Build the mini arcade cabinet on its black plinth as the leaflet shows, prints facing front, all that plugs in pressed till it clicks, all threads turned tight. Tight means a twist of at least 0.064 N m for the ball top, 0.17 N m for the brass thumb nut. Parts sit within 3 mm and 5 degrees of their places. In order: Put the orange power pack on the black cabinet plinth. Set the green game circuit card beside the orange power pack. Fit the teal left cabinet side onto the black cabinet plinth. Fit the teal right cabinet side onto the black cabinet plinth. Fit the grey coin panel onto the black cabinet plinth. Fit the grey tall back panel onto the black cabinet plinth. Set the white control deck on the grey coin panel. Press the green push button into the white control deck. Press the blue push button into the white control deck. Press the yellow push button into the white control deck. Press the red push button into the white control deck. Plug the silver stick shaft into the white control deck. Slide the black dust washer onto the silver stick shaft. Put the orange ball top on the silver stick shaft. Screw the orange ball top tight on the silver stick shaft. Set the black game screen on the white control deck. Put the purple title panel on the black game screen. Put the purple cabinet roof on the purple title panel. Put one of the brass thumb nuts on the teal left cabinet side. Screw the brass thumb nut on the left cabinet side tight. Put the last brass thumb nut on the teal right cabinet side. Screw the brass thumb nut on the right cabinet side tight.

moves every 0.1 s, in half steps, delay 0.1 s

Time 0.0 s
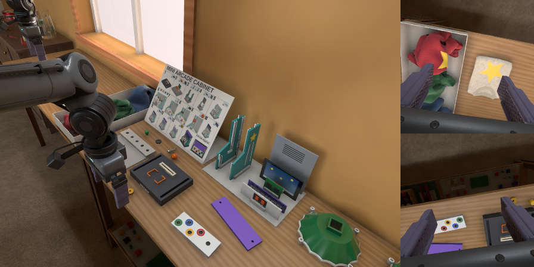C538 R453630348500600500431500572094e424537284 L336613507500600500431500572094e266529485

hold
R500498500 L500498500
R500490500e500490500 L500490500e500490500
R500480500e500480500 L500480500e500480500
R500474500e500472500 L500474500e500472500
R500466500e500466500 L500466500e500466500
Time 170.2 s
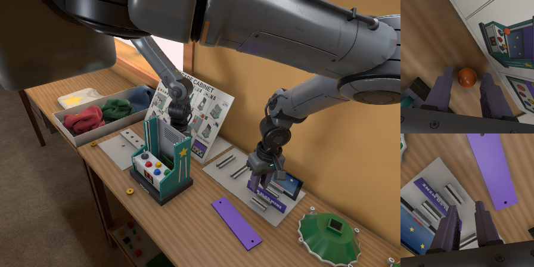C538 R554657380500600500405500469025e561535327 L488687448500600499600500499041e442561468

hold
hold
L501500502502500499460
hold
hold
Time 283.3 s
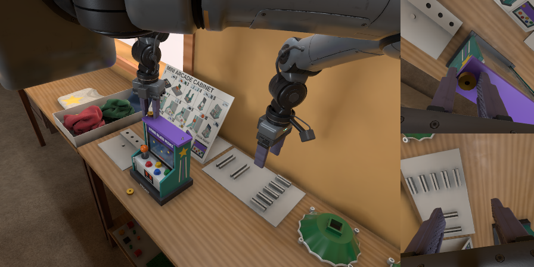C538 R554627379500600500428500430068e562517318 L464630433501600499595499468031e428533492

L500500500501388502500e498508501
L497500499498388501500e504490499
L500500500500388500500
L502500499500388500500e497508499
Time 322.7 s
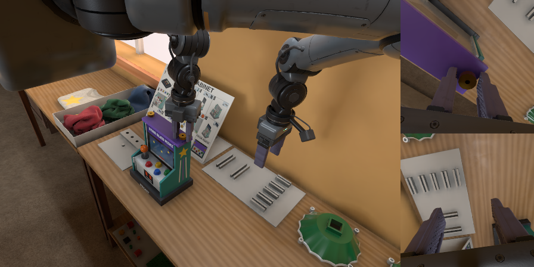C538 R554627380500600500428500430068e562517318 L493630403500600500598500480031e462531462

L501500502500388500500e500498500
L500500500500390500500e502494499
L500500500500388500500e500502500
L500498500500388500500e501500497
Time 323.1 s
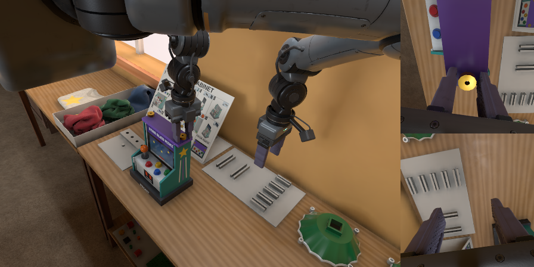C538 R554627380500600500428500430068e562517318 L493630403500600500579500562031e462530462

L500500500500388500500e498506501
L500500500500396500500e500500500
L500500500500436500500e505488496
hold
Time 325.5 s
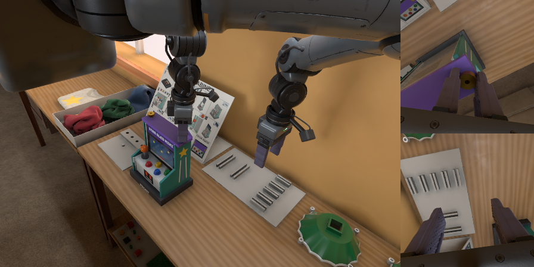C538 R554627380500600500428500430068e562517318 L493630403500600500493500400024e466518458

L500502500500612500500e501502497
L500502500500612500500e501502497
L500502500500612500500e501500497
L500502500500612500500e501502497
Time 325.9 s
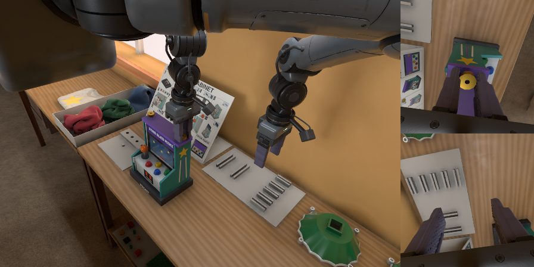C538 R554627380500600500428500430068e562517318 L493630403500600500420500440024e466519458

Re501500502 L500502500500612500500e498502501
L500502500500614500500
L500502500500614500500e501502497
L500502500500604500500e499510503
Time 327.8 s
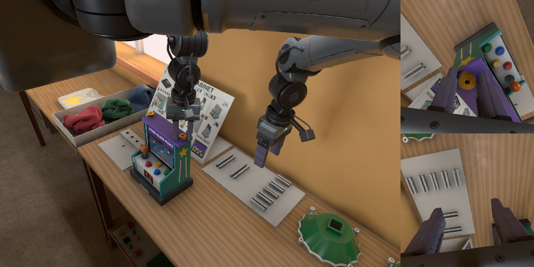C538 R554627380500600500428500430068e562517318 L493630403500600500401500488031e465524460

L500500500500388500500
L500500500500388500500e492522507
L500500500500388500500e498506501
L500500500500388500500e500498500
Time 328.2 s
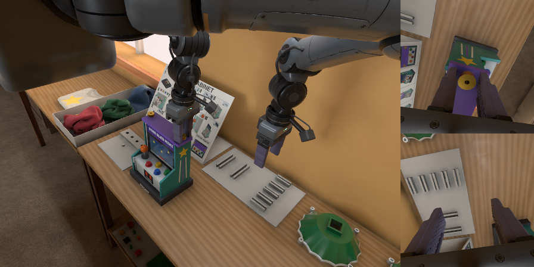C538 R554627380500600500428500430068e562517318 L493630403500600500445500416031e462531462

L500500500500388500500e500500500
L500500500500388500500e500500500
L500498500500388500500e500500500
L500500500500386500500e503494497
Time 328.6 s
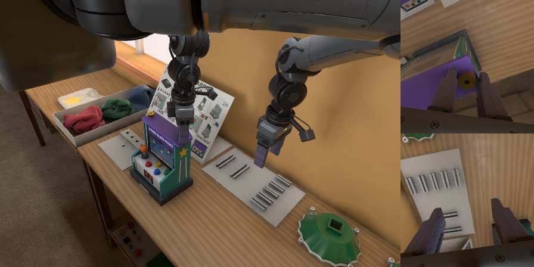C538 R554627380500600500428500430068e562517318 L493630403500600500528500404031e462531462

L500500500500386500500e501502497
L500498500500388500500e500500500
L500500500500388500500e500502500
L500500500501388502500e503496497
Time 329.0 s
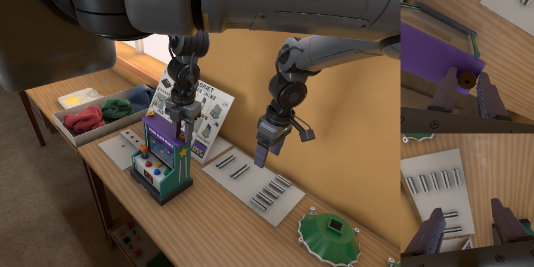C538 R554627379500600500428500430068e562517318 L493630403500600500587500451031e462531462

L500500500501388502500e500502500
L500500500500388500500e500500500
L498500501500386500500e498504501
L500500500500388500500e503492497
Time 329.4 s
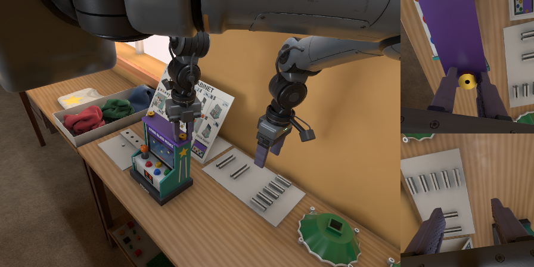C538 R554627380500600500428500430068e562518318 L493630403500600500594500534031e462531462

L500500500500388500500
L500500500500388500500e500500500
L500500500500394500500e500500500
L501500502500436500500
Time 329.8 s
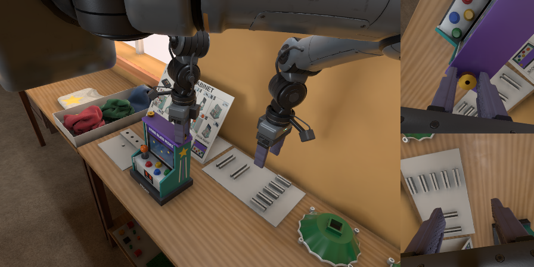C538 R554627380500600500428500430068e562517318 L493630403500600500525500597031e462531462

L498500501500478500500
L500500500
hold
L500500500500502500493
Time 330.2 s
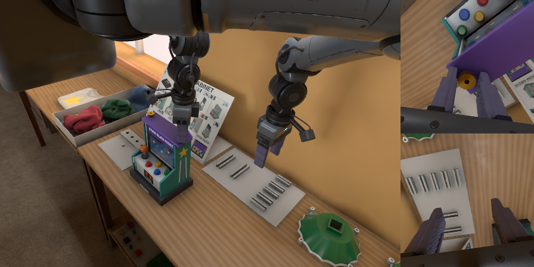C538 R554627380500600500428500430068e562517318 L493630403500600500506500600031e462532463

L500500500500508500500
L500500500500520500500
L500500500500556500493
L500500500500588500500e512470490
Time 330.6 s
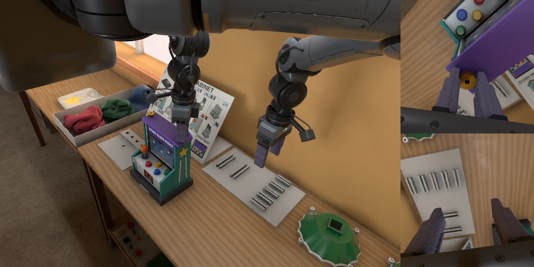C538 R554627380500600500428500430068e562517318 L493630403500600500519500598023e462531462

L500500500500578500493
L500500500500552500500
L500500500500540500500
L500500500500538500500
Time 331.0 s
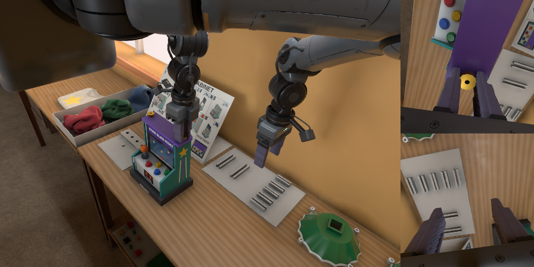C538 R554627380500600500428500430068e562517318 L493630403500600500563500578022e464526461

L500500500500536500500
L500500500500542500500
L500500500500568500500e509472489
L500500500500596500500
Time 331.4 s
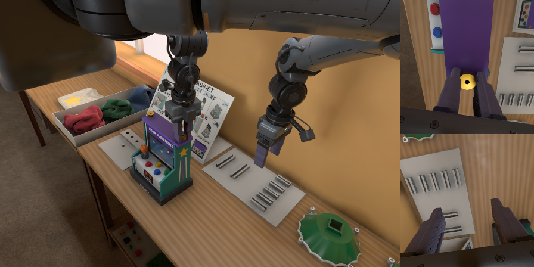C538 R554627380500600500428500430068e562517318 L493630403500600500587500549022e464524460

L500500500500610500500e507480489
L500500500500608500500
L500500500500580500500e503492495
L500500500500552500500e499510503
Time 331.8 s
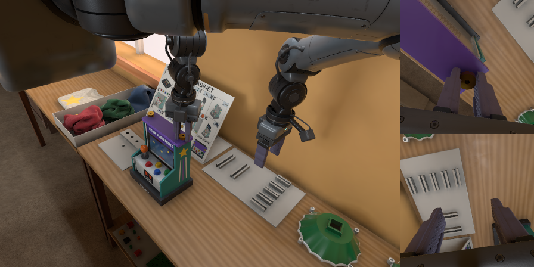C538 R554627380500600500428500430068e562517318 L493630403500600500596500473022e466518458

L500500500500540500500e499512503
L500500500500536500500
L500500500500536500500
L500500500500538500500
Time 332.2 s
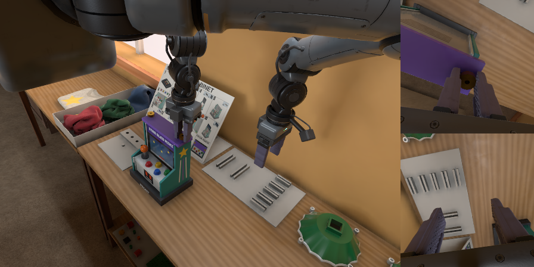C538 R554627380500600500428500430068e562517318 L493630403500600500585500447022e466519458

L500500500500538500500e500504500
L500500500500536500500e497516505
L500500500500536500500
L500500500500536500500
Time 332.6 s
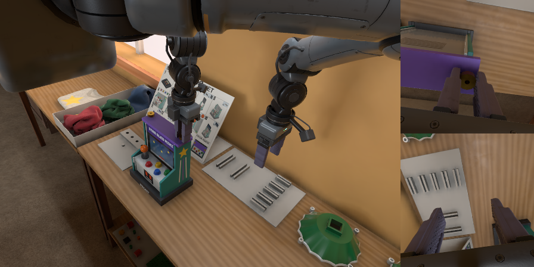C538 R554627380500600500428500430068e562518318 L493630403500600500564500423022e466519458

L500500500500536500500
L500500500500538500500e498502501
L500500500500538500500e497514505
L500500500500536500500
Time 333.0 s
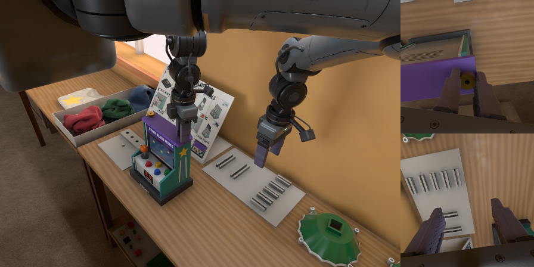C538 R554627380500600500428500430068e562517318 L493630403500600500539500408022e466518458

L500500500500536500500
L500500500500538500500
L500500500500536500500
L500500500500542500500
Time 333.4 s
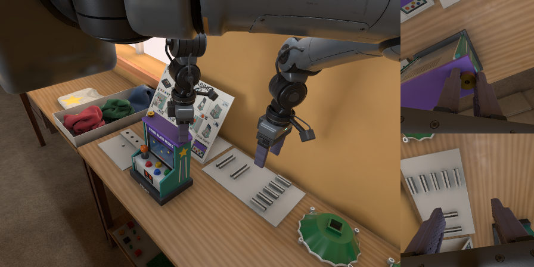C538 R554627380500600500428500430068e562518318 L493630403500600500511500401022e467518457

L500500500500570500500
L500500500500598500500
L500500500500608500500
L500500500498612501500e490536522
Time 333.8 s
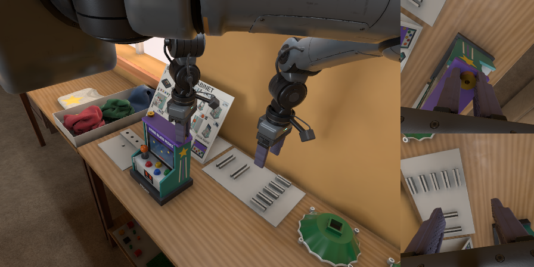C538 R554627380500600500428500430068e562518318 L493630403500600500452500412022e468513454

L500500500498612501500e481564539
L500500500498612501500e492528515
L500500500500612500500
L500500500500606500500e501500497
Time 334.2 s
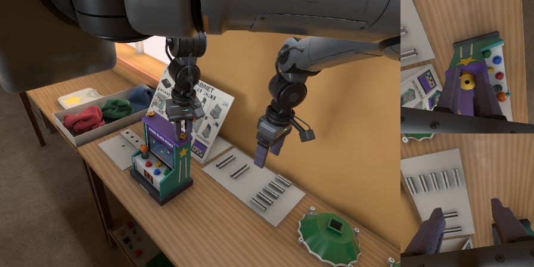C538 R554627380500600500428500430068e562518318 L493630403500600500402500479022e466519458

L500500500500580500500e493518511
L500500500500552500500
L500500500500540500500
L500500500500538500500
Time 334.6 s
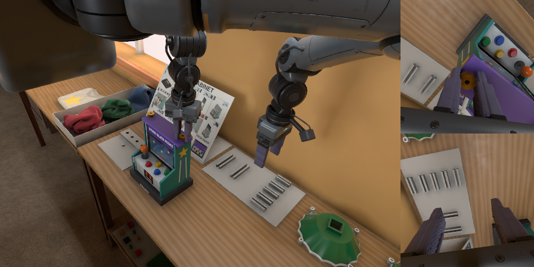C538 R554627380500600500428500430068e562517318 L493630403500600500406500534022e466519458

L500500500500538500500
L500500500500534500500
L500500500500520500500
hold
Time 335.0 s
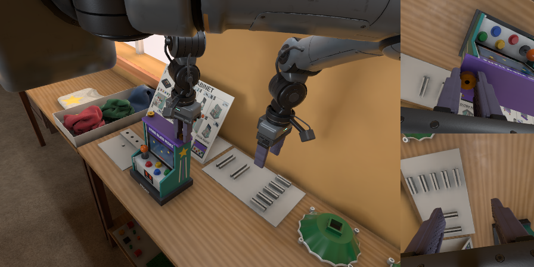C538 R554627380500600500428500430068e562518318 L493630403500600500418500557022e467516456

hold
L500500500500494500510
L500500500500480500509
L500500500500442500500
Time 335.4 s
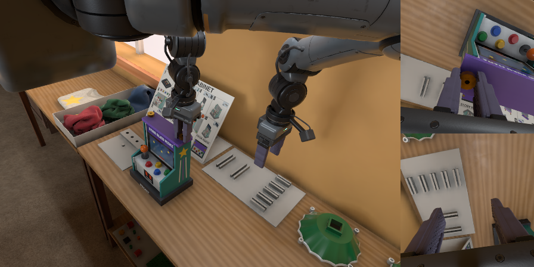C538 R554627380500600500428500430068e562518318 L493630403500600500418500557022e467516456

L500500500500404500500
L500500500500388500500
L500500500500386500500
L500500500500386500500
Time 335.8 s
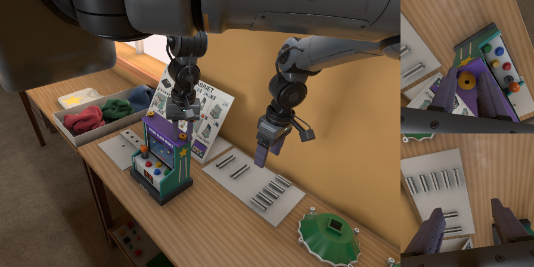C538 R554627380500600500428500430068e562518318 L493630403500600500401500486031e465522459

L500500500500384500500
L500500500500386500500
L502500499500386500500e495514504
L500500500500386500500e498506501
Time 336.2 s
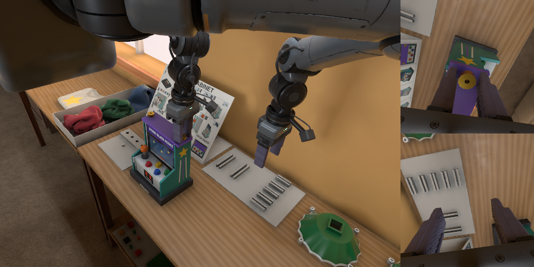C538 R554627380500600500428500430068e562518318 L493630403500600499448499415031e462531462

L500500500502386499500e501500497
L500500500500386500500e500500500
L502500499500384500500e502494499
L500500500500384500500e500502500
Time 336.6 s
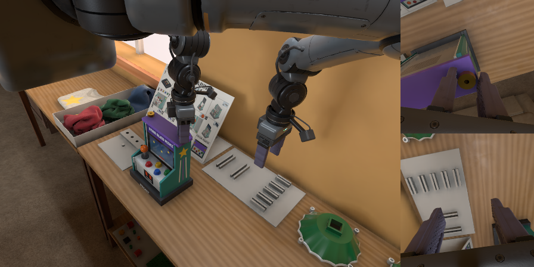C538 R554627379500600500428500430068e562517318 L493630403500600500522500403031e462531462

L500500500500386500500e500500500
L498500501500386500500e502492499
L500500500500394500500e503494497
L500500500500436500500
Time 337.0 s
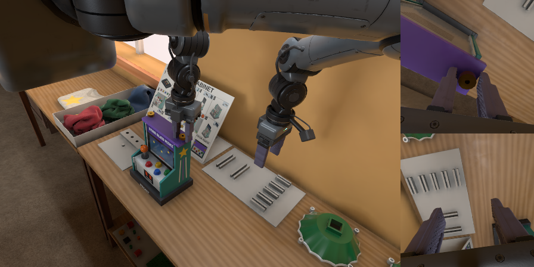C538 R554627380500600500428500430068e562517318 L493630403500600500590500456031e462530462

L500500500500478500500
hold
hold
L500500500500508500493
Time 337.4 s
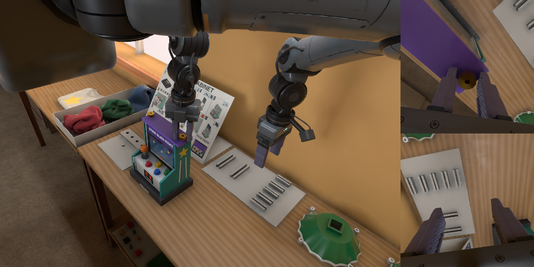C538 R554627380500600500428500430068e562518318 L493630403500600500599500484031e462531462

L500500500500520500500
L500500500500558500500
L500500500500596500500
L500500500501612502493e514462485
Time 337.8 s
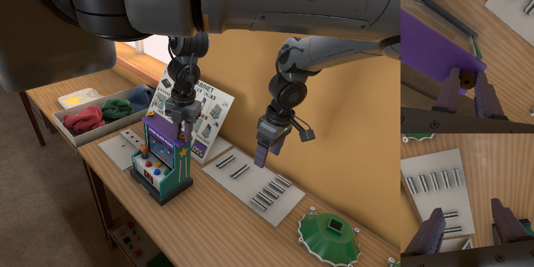C538 R554627380500600500428500430068e562518318 L493630403500600500588500453024e463529462

L500500500500614500500
L500498500500614500500
L500500500500614500500
L500500500500614500493
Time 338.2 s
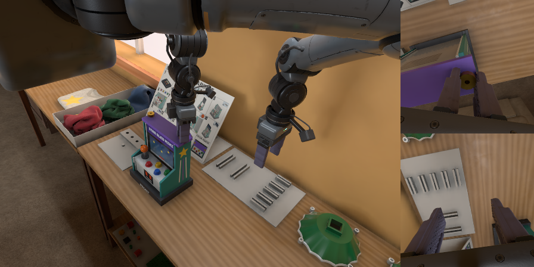C538 R554627380500600500428500430068e562517318 L493630403500600500531500405023e466521459

Re502500499 L500500500500610500504e499504503
L500500500500582500500
L500500500500552500500
L500500500500540500500
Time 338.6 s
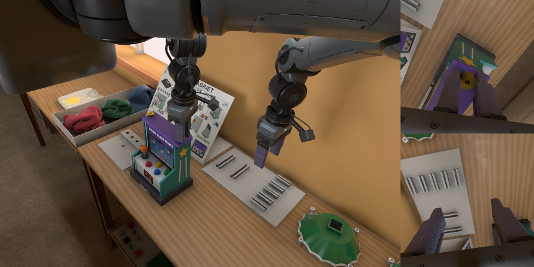C538 R554627379500600500428500430068e562517318 L493630403500600500455500410022e466519458

L500500500500538500500e498504501
L500500500500538500500e493514511
Re499502498 L500500500500538500500
L500500500500538500500
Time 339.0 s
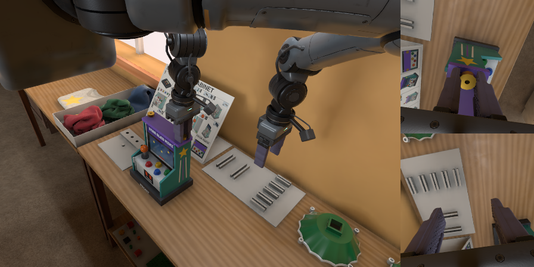C538 R554627380500600500428500430068e562517319 L493630403500600500428500430022e466519458

L500500500500498500500
hold
hold
hold
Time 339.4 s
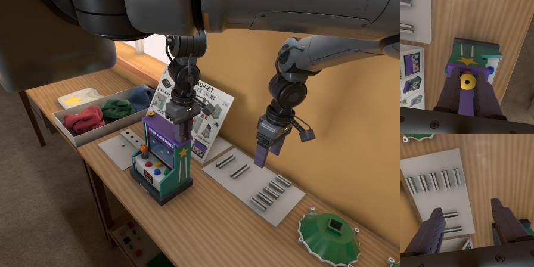C538 R554627380500600500428500430068e562517318 L493630403500600500426500433022e466519458

hold
Re501500502 L500500500500540500500e500500500
L500500500500580500500e501498497
Re502498499 L500500500500594500500e500500500
L500500500500596500500e501500497
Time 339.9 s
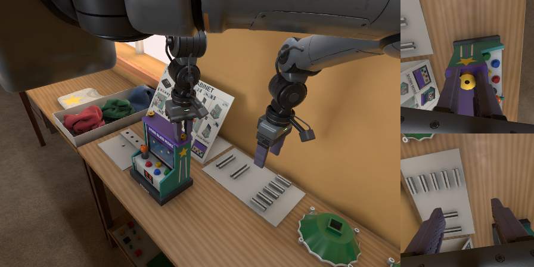C538 R554627380500600500428500430068e562517318 L493630403500600500406500465023e466519458

Re503498501 L500500500500598500504e500500500
L500500500500592500500e501498497
R500500500 L500500500500556500500
L500500500500518500500
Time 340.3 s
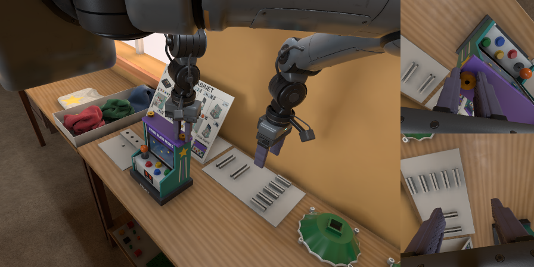C538 R554627380500600500428500430068e562517319 L493630403500600500405500532023e466519458

L500500500500504500504
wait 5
L500500500500502500510
L500500500500502500509
hold
hold
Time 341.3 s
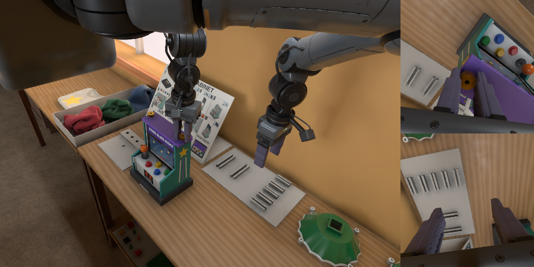C538 R554627380500600500428500430068e562516319 L493630403500600500406500535022e466519457

hold
hold
hold
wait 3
L495474504500498500539
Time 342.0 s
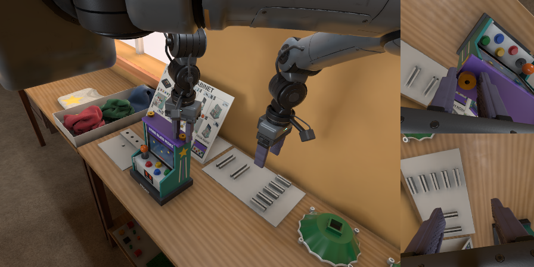C538 R554627380500600500428500430068e562516319 L493630403500600500406500535031e466519457

L485450513500496500500
L459456538500490500500
L434474558500482500500
L421486569501476502500
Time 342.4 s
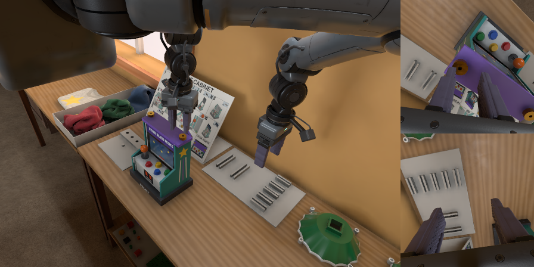C538 R554627380500600500428500430068e562516319 L490623405500600500406500533034e463513463

L418492572501472502500
L416496572498470501500
L416498572500468500500
L418498572500466500500
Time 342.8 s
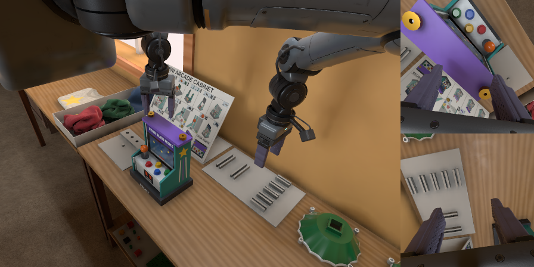C538 R554627380500600500428500430068e562516319 L473620421500600500401500514070e447511481

L420496571500464500500
L418496572501466502500
L418498572501466502500e364516553
L418498572500468500500e337538547
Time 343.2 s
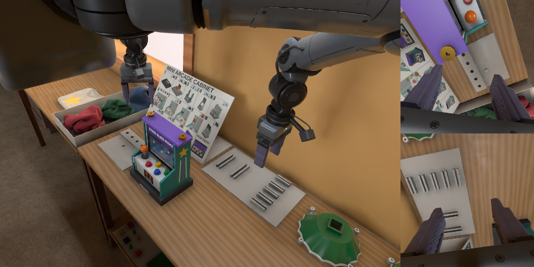C538 R554627380500600500428500430068e562516319 L452619439500600500401500484070e424510495

L416498572500470500500e329530530
L419502569501474502500e337524507
L427506562501478502500e353522491
L442514549500484500500e386514483
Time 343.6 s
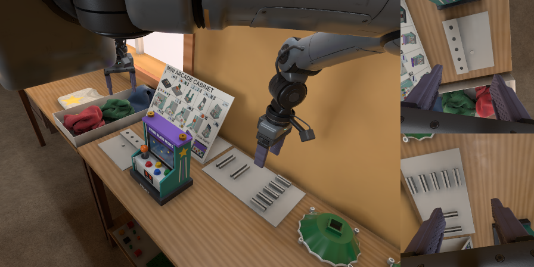C538 R554627380500600500428500430068e562516319 L436619453500600500407500464070e387516501

L461520535500490500500e428512483
L483512518e463512490
L495504506e491504497
hold
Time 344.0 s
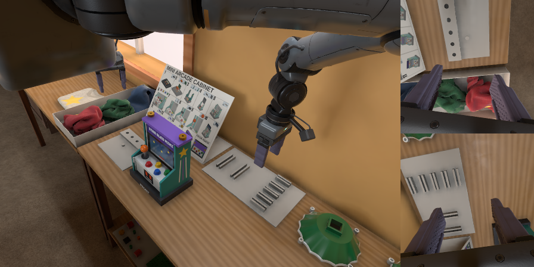C538 R554627380500600500428500430068e562516319 L424622463500600499411500454070e368519498

hold
hold
hold
hold
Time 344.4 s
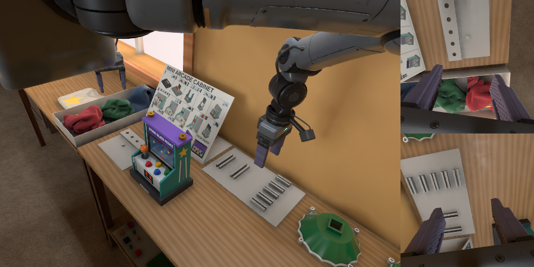C538 R554627380500600500428500430068e562516319 L424622463500600500411499454070e368519498

hold
hold
hold
hold
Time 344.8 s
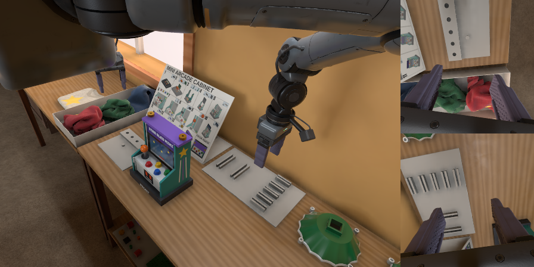C538 R554627380500600500428500430068e562516319 L424622463500600500411500454070e368519498

done
